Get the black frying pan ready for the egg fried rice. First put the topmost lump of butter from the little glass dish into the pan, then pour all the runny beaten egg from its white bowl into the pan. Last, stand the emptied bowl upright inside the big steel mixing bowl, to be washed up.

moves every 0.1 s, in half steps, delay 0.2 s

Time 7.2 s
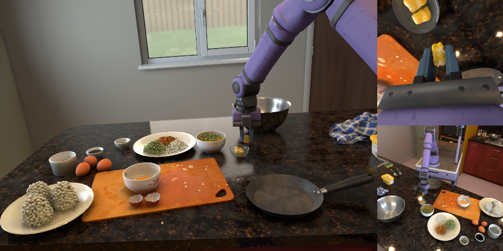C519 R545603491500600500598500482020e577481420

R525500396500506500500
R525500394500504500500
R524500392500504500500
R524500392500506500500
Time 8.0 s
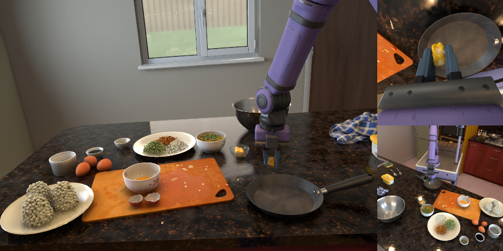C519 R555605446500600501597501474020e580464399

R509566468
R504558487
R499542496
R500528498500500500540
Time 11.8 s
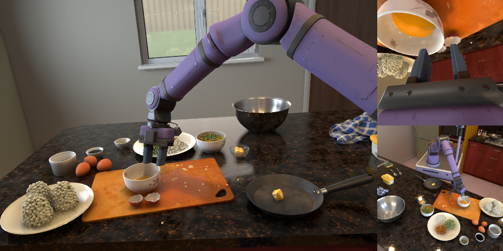C519 R464600455481593468591505460035e545500416

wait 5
R504498499
hold
hold
hold
R501512496500498500497
R501528494498498500500
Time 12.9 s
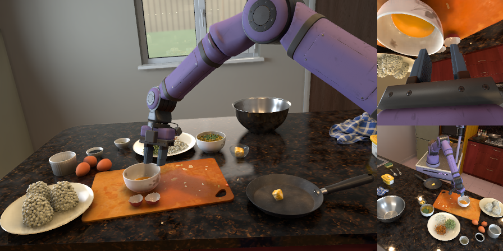C519 R465600455481593468591505460035e545500416

R501540492498498500494
R503544493500500502492
R503538495
R502528500500500500500
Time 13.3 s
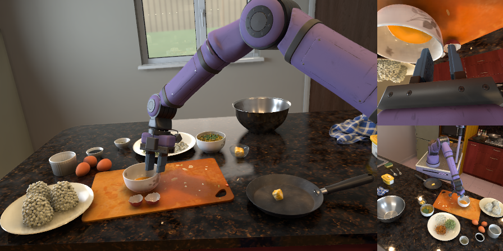C519 R465608454481593467592505461024e543504418

R502514500
hold
R502496498
R500496498500500500476
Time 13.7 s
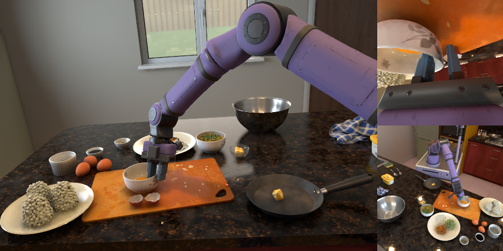C519 R465612454481593467592505461024e543506419

hold
hold
hold
R502496498
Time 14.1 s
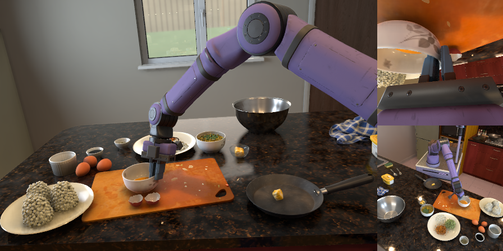C519 R465612454481592467592505461008e543506419

R504484497
R506470497
R510456496
R510448496
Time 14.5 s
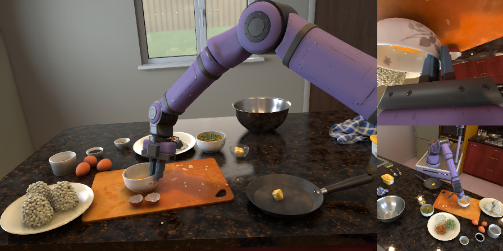C519 R465610454481593467592505461008e543504418

R508450499
R506464499
R504478499
hold
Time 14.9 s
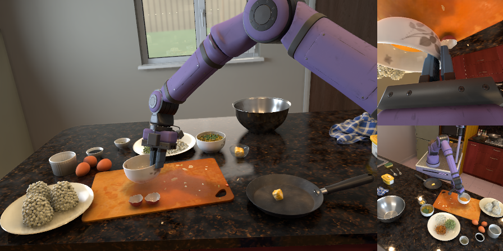C519 R467601453481593467592505461007e546498416

hold
hold
hold
R515492495503500504500
R534486494503500508500
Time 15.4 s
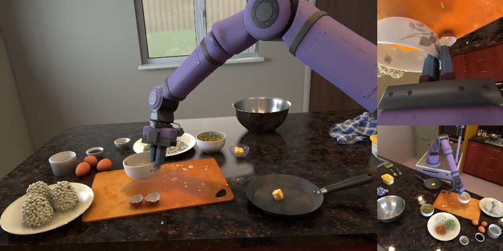C519 R467600453481593467592505461007e546498416

R555478491506502509500
R571476488506502509500
R587476485506500509500
R601482485505500507500
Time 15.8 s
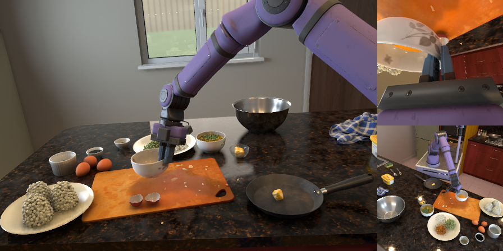C519 R477597452476592471591511460007e555488414

R609488484503500504500
R607492484
R607496484
R606496482
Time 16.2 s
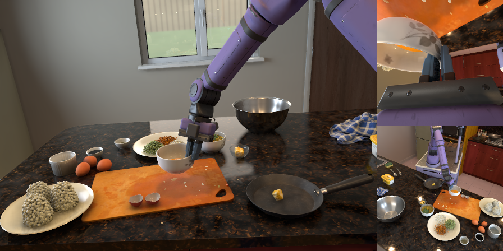C519 R500595449473592473591515460007e570477412

R606496482
R609496484
R607498484
R609498484502498498500
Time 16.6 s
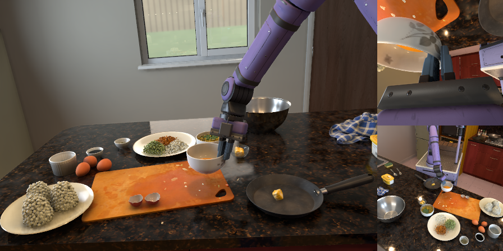C519 R523595445473592473591515460007e583470409

R606498482503498493500
R608498482506500489500
R611498483511500484500
R608498482515500479500
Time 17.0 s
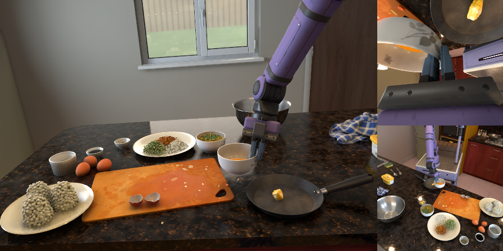C519 R546595442477594475591512461007e592464404

R605500482518500473500
R597500484519500470500
R589498487519500468500
R579498489519500468500
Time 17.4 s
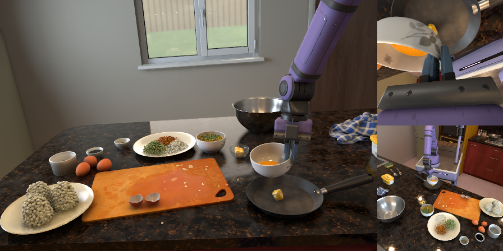C519 R569596438495599486592499461007e594458394

R563498489516498473500
R547498492513498480500
R526496496508500488500
hold
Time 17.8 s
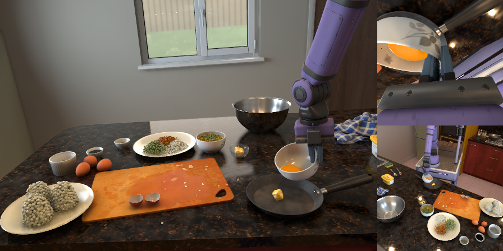C519 R583596436515599497591486461007e590456387

hold
hold
hold
hold
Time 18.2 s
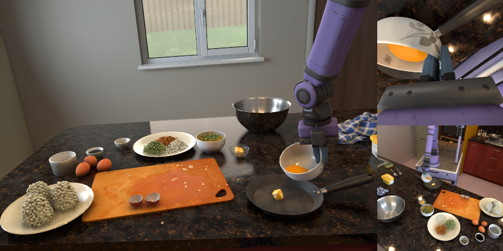C519 R584596436517599499590484460007e589456386

R498498498
R498500498
hold
hold
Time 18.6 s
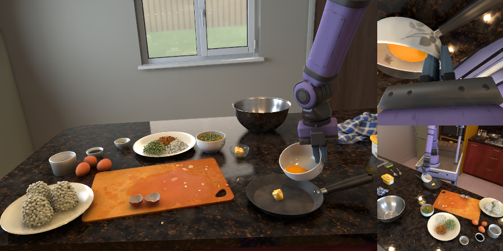C519 R584596436517599499590484460007e589456387

hold
R497492496509500490500
R495488495515500479500
R491486493518500473500
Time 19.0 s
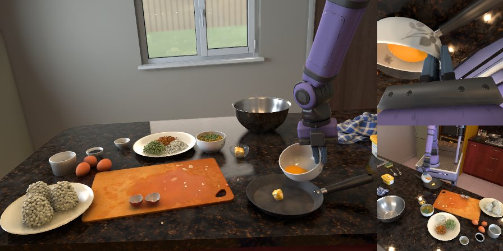C519 R584596436519598501590483460007e587456386

R491486493519500470500
R488486492521498468500e440510470
R486486490521498468500e440514472
R486488490519500468500e434518471
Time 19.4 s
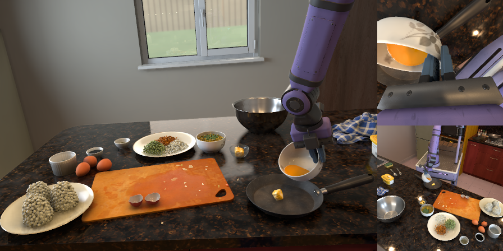C519 R582594435540591513585469457007e575458379

R484486489519500468500e432522469
R484484489521500470500e436522470
R482484489521500470500
R480484487519498470500
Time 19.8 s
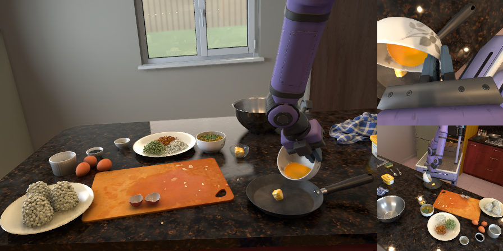C519 R579591433560576525576456451007e561462372

R479486485519498470500
R481488485518500473500
R479488485516500473500
R479488485516500475500
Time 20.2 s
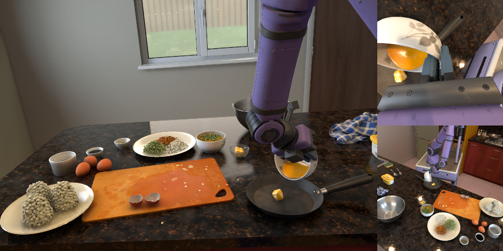C519 R574589430574557535565448445007e548468366

R479488485516500475500
R481488485516500475500
R482488487514500477500
R484484487515500479500
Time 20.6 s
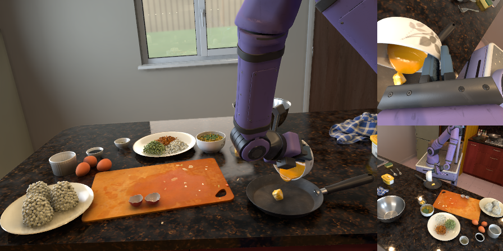C519 R570587428584537540555443439007e537475361

R484478487513500482500
R484472487515500479500
R482470487516500475500
R477468484517500471500
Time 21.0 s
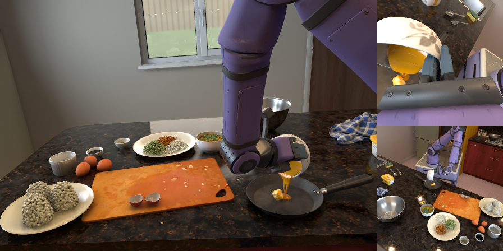C519 R566583425588520543546442433007e531481356

R477466482519500470500
R477466482519500470500
R477464484521500468500
R479460485521500468500
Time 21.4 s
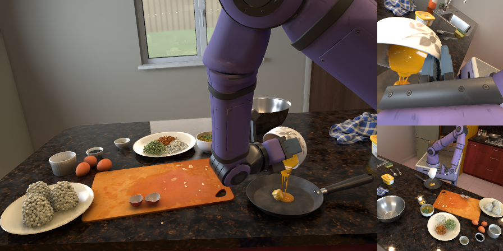C519 R560576422590495544533442425007e523488350

R481458485519500470500
R484462489516500475500
R488470490513500480500
R495482493508500488500
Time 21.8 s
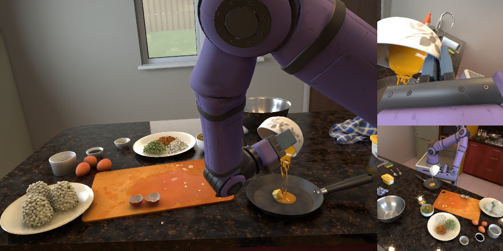C519 R556568419586470541521447418007e518495344

R499492496503500495500
hold
hold
hold
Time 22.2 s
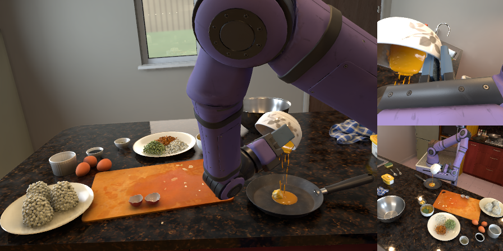C519 R555566419584464540518449416007e517496343

hold
hold
hold
hold
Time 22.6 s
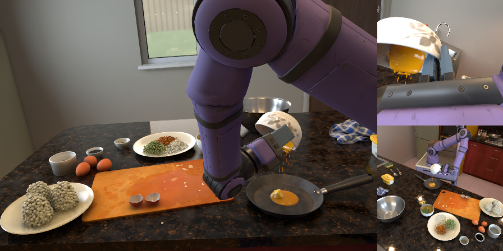C519 R555566419584464540518449416007e517496343

hold
hold
hold
hold
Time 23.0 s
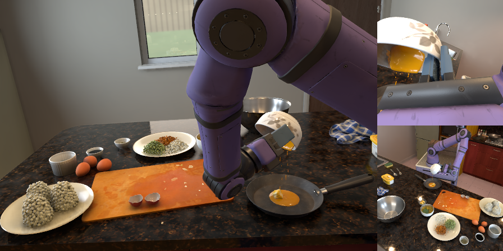C519 R555566419584464540518449416007e517496343

hold
hold
hold
hold
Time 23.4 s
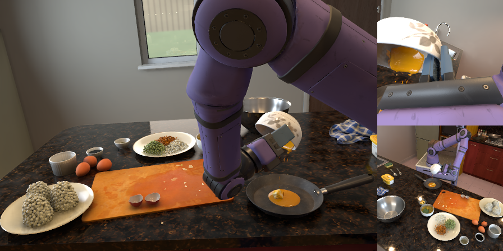C519 R555566419584464540518449416007e517496343

hold
hold
hold
hold
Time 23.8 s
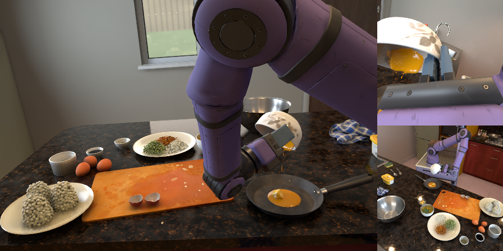C519 R555566419584464540518449416007e517496343

hold
hold
hold
hold
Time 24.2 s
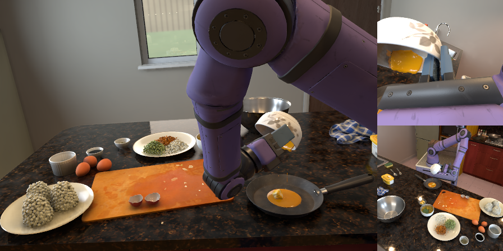C519 R555566419584464540518449416007e517496343

hold
hold
hold
hold
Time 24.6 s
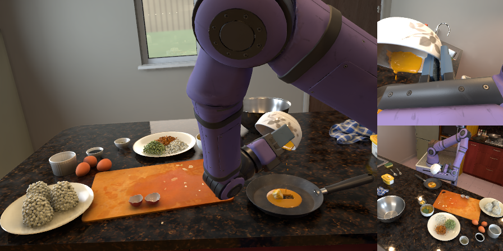C519 R555566419584464540518449416007e517496343

R506496499
hold
hold
R502498498
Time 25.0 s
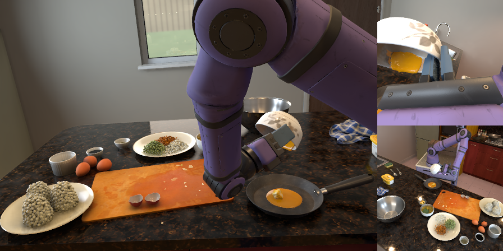C519 R556566419584464540518449416007e517496343

hold
hold
hold
hold
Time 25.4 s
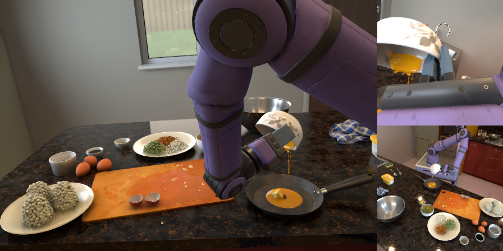C519 R555566419584464540518449416007e517496343

hold
hold
hold
hold
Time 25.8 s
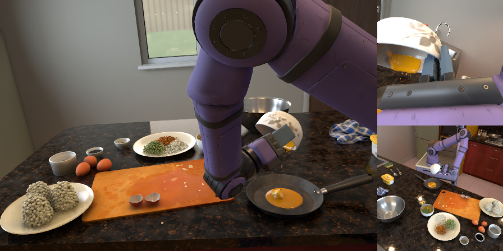C519 R555566419584464540518449416007e517496343

hold
hold
hold
hold
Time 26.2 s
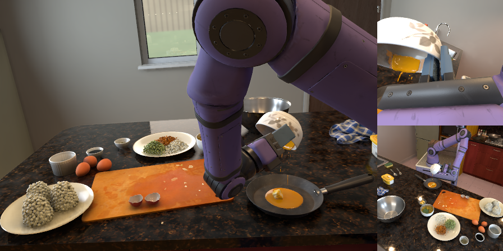C519 R555566419584464540518449416007e517496343

hold
hold
hold
hold
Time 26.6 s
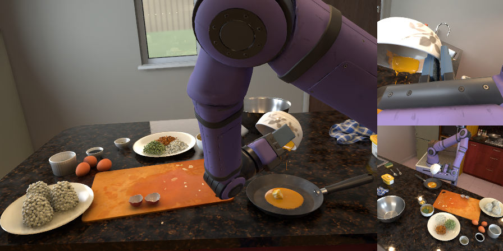C519 R555566419584464540518449416007e517496343

hold
hold
hold
hold
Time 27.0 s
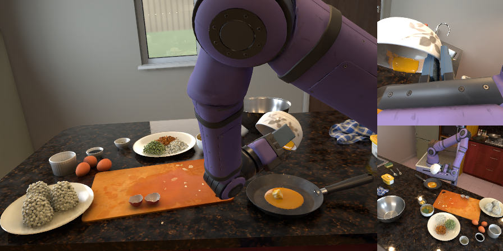C519 R555566419584464540518449416007e517496343

hold
hold
hold
hold
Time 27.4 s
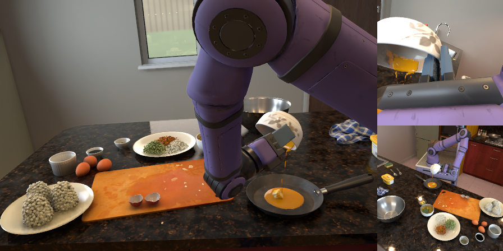C519 R555566419584464540518449416007e517496343

hold
hold
hold
hold
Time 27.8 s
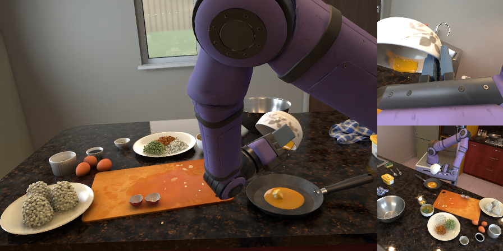C519 R555566419584464540518449416007e517496343

hold
hold
hold
hold
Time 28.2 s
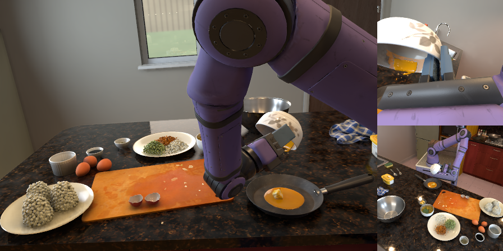C519 R555566419584464540518449416007e517496343

hold
hold
hold
hold
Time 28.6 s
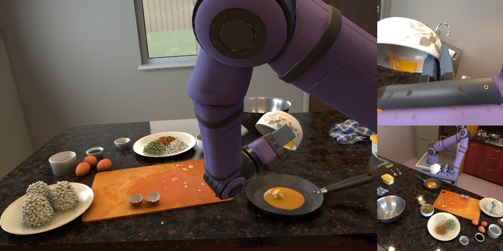C519 R555566419584464540518449416007e517496343

R508494501495500509500
R515490506491500518500
R522486508486500525500
R524486510483500529500
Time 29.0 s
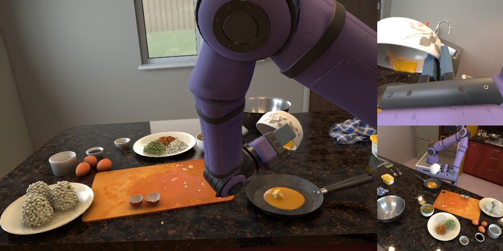C519 R557565420586471542522447418007e520491344

R526488512483500531500
R527488514483500531500
R525490514483500531500
R525494514481500532500
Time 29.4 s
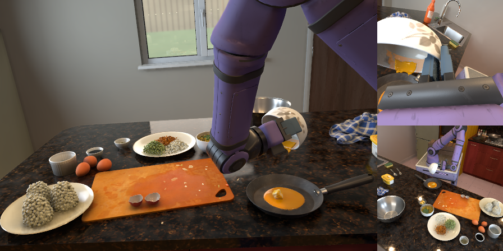C519 R562563423590497544534442426007e534476348

R527496516481500532500
R527496516481500532500
R527498518483500531500
R525502518483500531500
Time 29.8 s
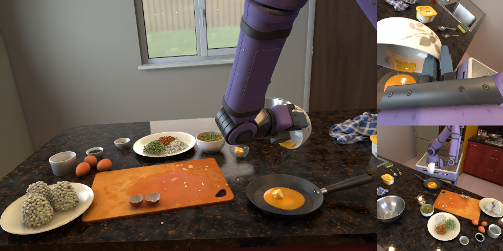C519 R567563426587525542548442435007e551464352

R525504518481500532500
R526504520481500532500
R526506520481500532500
R526508522481500532500
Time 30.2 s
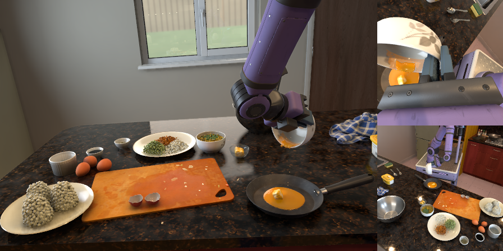C519 R572564431578551537562446443007e566457357

R524510522483500531500
R522512525483500531500
R522514525481500532500
R523514527481500532500
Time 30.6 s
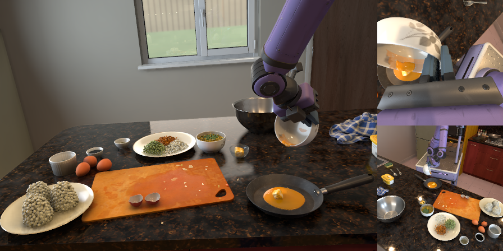C519 R577567436563572528574454450007e578453361

R521516527481500532500
R517516530483502531500
R514516534487506529500
R507514543491510528500
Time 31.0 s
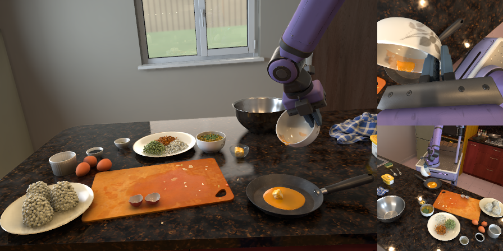C519 R582571443544588515583466456007e584452367

R500508557496520523500
R491502568503528520500
R488500573505532517500
R486500573505534517500
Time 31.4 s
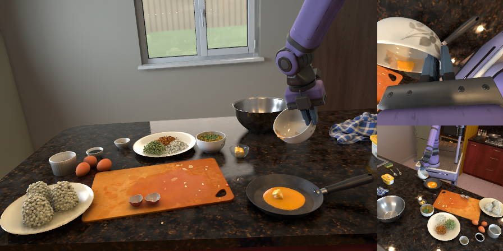C519 R582573456529595507581479446007e582455377

R486500573505532517500
R488500573507532517500
R488500573507532517500
R486500573507532517500
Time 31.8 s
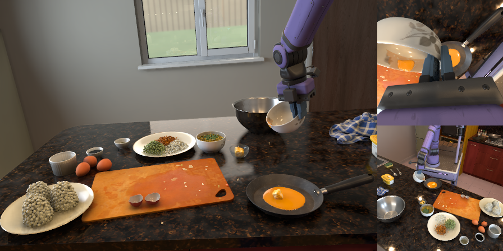C519 R579574472518598504567491426007e578460388

R486500573505532517500
R486500573505534517500
R486500575507534517500
R488498573507532517500
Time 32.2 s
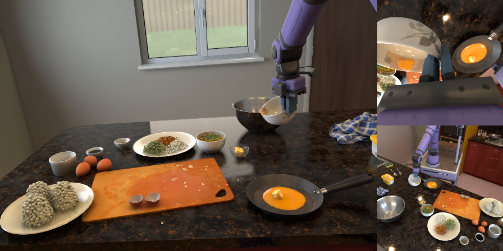C519 R576574489506600504547501412007e576467400

R488498575505532517500
R489498577505532517500
R487500579507534517500
R487500581507532517500
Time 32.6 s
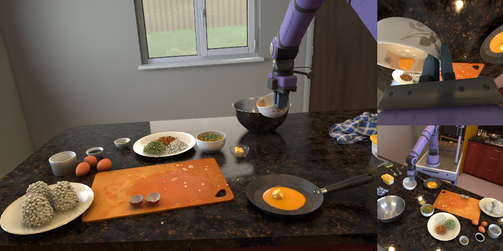C519 R573575506495600507524508403007e576474411

R488502585507532517500
R491502591507532517500
R492502597505532515500
R495502600505532515500
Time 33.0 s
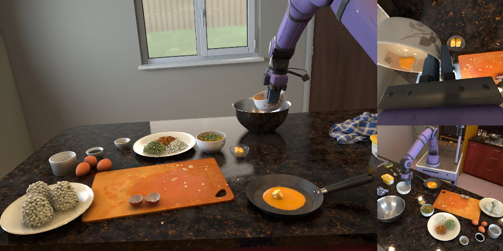C519 R570576525485598514498514401007e577484423

R497504604507532515500
R498504608507530515500
R498510608507528515500
R499518604506526513500
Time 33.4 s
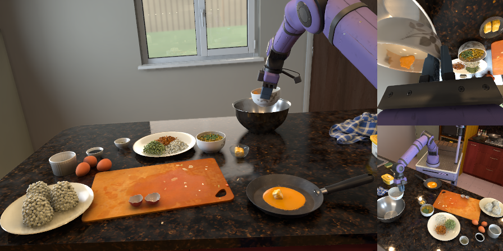C519 R569577548478595521474514405007e580499437

R501532589506520509500
R502544571505512505500
R502542546503506504500
R500532526
